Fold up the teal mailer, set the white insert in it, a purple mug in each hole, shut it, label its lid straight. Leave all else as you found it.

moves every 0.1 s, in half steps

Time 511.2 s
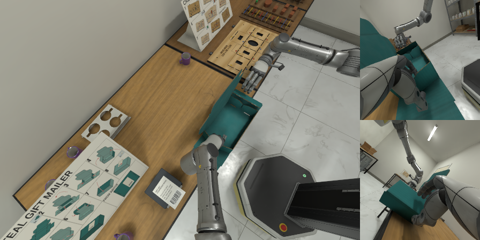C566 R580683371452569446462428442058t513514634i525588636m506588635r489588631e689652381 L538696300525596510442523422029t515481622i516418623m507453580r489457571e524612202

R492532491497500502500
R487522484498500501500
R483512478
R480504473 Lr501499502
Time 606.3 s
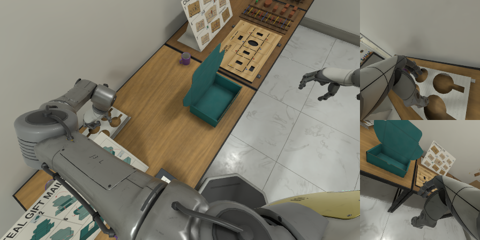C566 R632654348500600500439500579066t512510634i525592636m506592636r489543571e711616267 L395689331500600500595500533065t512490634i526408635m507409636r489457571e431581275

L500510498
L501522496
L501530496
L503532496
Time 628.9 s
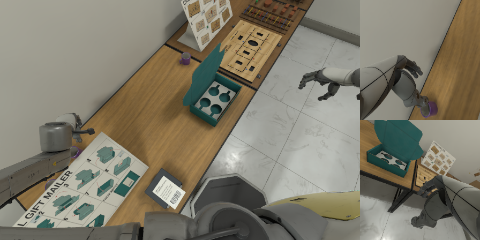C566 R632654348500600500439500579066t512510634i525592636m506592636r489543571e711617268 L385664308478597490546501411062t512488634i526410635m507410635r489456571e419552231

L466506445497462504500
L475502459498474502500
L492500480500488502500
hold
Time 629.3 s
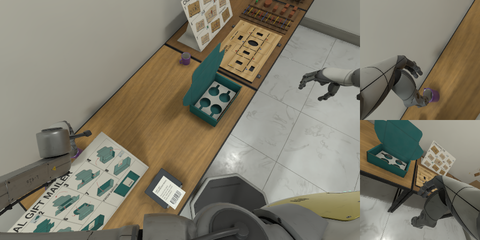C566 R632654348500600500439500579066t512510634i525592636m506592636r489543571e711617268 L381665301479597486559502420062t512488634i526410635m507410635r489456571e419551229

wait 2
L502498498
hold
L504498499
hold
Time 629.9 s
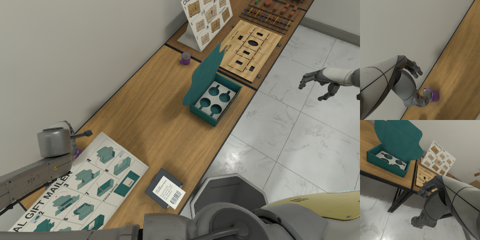C566 R632654348500600500439500579066t512510634i525592636m506592636r489543571e711617268 L381665301478597486559501419062t512488634i526410635m507410635r489456571e419551229

hold
L499496494500498500500
L486500475498484500500
L472502454498470502500
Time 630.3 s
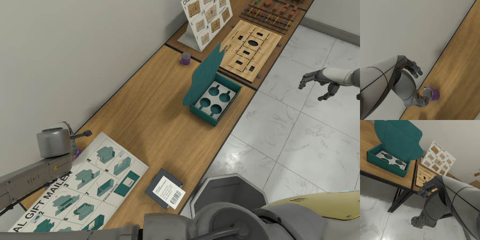C566 R632654348500600500439500579066t512510634i525592636m506592636r489543571e711617268 L380665299480597484563501423062t512488634i526410635m507410635r489456571e419551229

L464504444498464502500
L462504444498462502500
L464504444497462504500
L464504444497462504500
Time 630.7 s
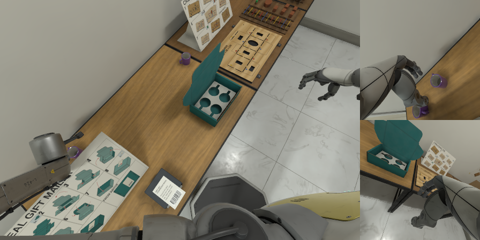C566 R632654348500600500439500579066t512510634i525592636m506592636r489543571e711617268 L372666287484596478582501443062t512488634i526410635m507410635r489456571e419551228

L464504444496462501500
L464504444496462501500
L464504444496462501500
L462504444496462501500
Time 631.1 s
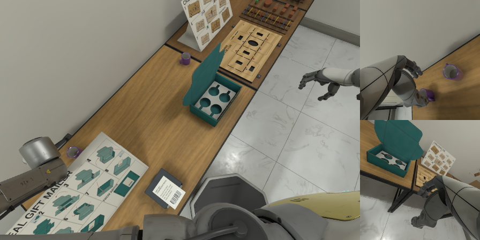C566 R632654348500600500439500579066t512510634i525592636m506592636r489543571e711617268 L364668274491596472595500469062t512488634i526410635m507410635r489456571e419552229

L462504444496462501500
L462510444496462501500
L463528446496464501500
L468546451498468502500e497542538
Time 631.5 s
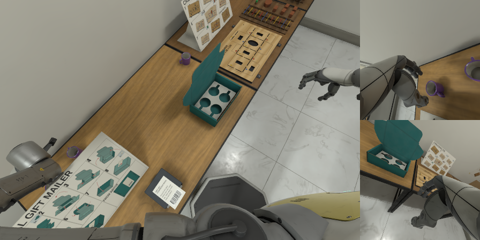C566 R632654348500600500439500579066t512510634i525592636m506592636r489543571e711617268 L356672262500595468600499497062t512488634i526410635m507410635r489456571e418556232

L480552468498478502500
L490548486498490502500
L501532492
L505520495
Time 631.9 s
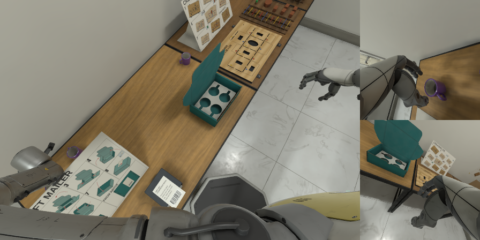C566 R633654348500600500439500579066t512510634i525592636m506592636r489543571e711616267 L352680258503595468600500508062t512488634i526410635m507410635r489456571e418563237

L503514496
hold
hold
hold
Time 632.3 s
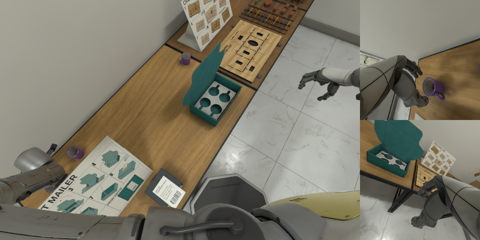C566 R632654348500600500439500579066t512510634i525592636m506592636r489543571e711617268 L352682258503594467600499508062t512488634i526410635m507410635r489456571e418564237

L498482502t500501500i500498500m500498500
L493474507
L488472508500496500500
L488472508500492500500t500501500
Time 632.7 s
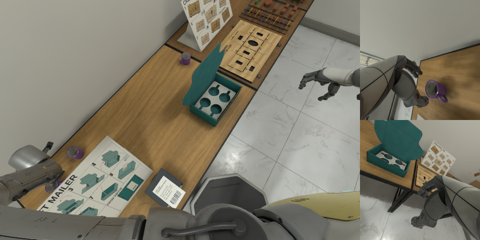C566 R633654348500600500439500579066t512510634i525592636m506592636r489543571e711617267 L351678259503594467600500509064t512489634i526409635m507409635r489456571e418562237

L493482505500482500500
L500494498500470502500
L503500496500466502500
L503502494500466500500
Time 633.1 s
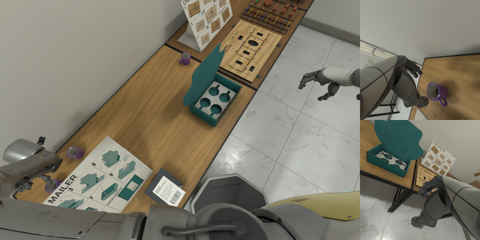C566 R632654348500600500439500579066t512510634i525592636m506592636r489543571e711617267 L350676259509595469596500528065t512490634i526409635m507408635r489456571e419564241

L505504495500466500500
L505504493498464500500
L505504493498464500500
L505504493500466500500e506530532
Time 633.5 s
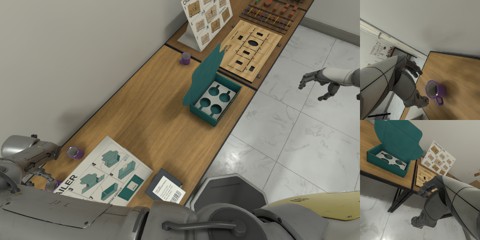C566 R632654348500600500439500579066t512510634i525592636m506592636r489543571e711616267 L351677258518595473585499553065t512490634i526409635m507408635r489456571e419570246

L505504493500466500500e508532532
L505504495498466502500e512538533
L505512495498472502500
L505518495498478500500
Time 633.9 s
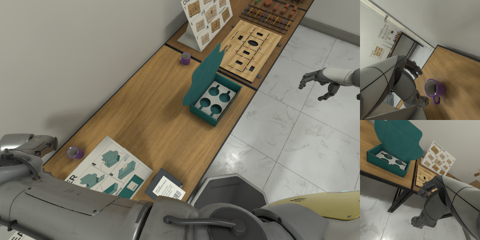C566 R632654348500600500439500579066t512510634i525592636m506592636r489543571e711616267 L352680257523595478570500572065t512490634i526409635m507408635r489456571e421577252

L503514496500488500500
L503502496500496500500
L503496496
L502496498
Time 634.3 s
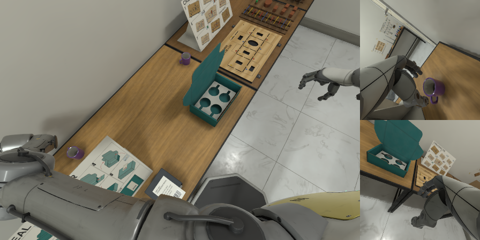C566 R632654348500600500439500579066t512510634i525592636m506592636r489543571e711616267 L352682257525595479565499576065t512490634i526409635m507408635r489456571e422581254

hold
L502500498
L502510498
L504522499
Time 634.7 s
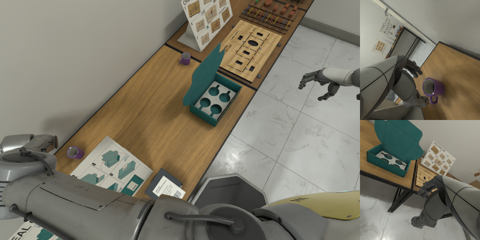C566 R632654348500600500439500579066t512510634i525592636m506592636r489543571e711616267 L352683257525594479565500576065t512490634i526409635m507408635r489456571e423583254

L504530501
L504532499
L504530499
L502524498
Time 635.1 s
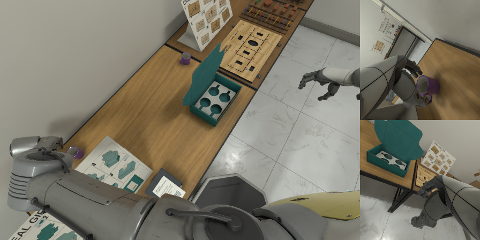C566 R632654348500600500439500579066t512510634i525592636m506592636r489543571e711616267 L352690257525594479565499576065t512490634i526409635m507408635r489456571e426592256

L502514498
hold
hold
hold
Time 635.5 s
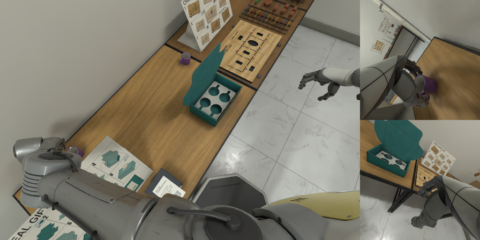C566 R632654348500600500439500579066t512510634i525592636m506592636r489543571e711616267 L352692257525595479565500576065t512490634i526409635m507408635r489456571e427595257

hold
Lt500498500i500502500m500501500
Lt501494500i500506500m500505500
L502496498t501491500i500509500m500508500
Lt502490500i500510500m500510500
Lt500499500i500505500m500511500
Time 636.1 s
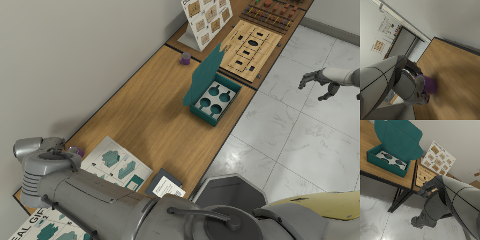C566 R632654348500600500439500579066t512510634i525592636m506592636r489543571e711616267 L352692257525595479565500576051t513483634i526416635m507416635r489456571e427595257

Lt500495500i499502500m500501500
Lt501483497i499506499m500503498r500500498
Lt502471494i499511498m500508497r500500497
Lt502471494i499513498m500511497r500500497
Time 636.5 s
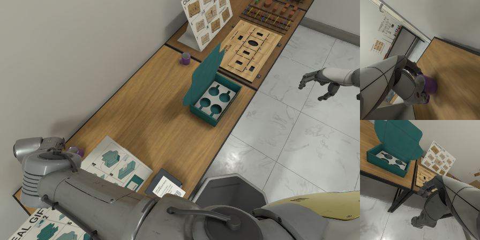C566 R632654348500600500439500579066t512510634i525592636m506592636r489543571e711616267 L352692257525595479565500576048t513481634i526416635m507416635r489456569e427595257

Lt502471493i498517497m499515496r500500497
Lt502472494r500500497
Lt502472493r500500497
Lt502471493r500499497
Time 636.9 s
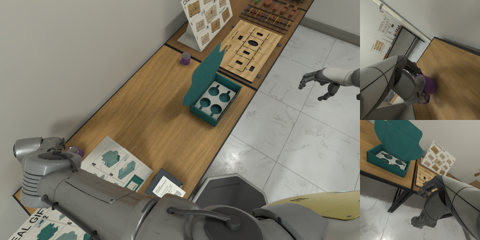C566 R632654348500600500439500579066t512510634i525592636m506592636r489543571e711616267 L352692257525595479565500576048t513481634i526417635m506417635r489456565e427595257

Lt502471493m500513497r500499497
Lt502471493r500499497
Lt502471493r500499498
L502492498t502471493r500499498
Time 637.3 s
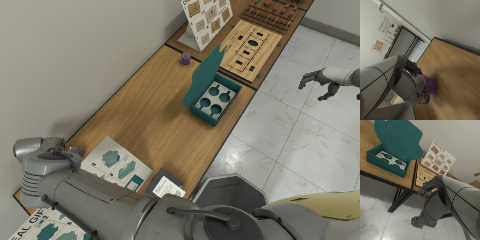C566 R632654348500600500439500579066t512510634i525592636m506592636r489543571e711616267 L352692257525595479565500576048t513481634i526417635m506417635r489455561e427595257

L502474498t502471493r500498499
L502450500t502471493
L504422501500502500500t502471493
L513406508500504500500t501471493e475392473
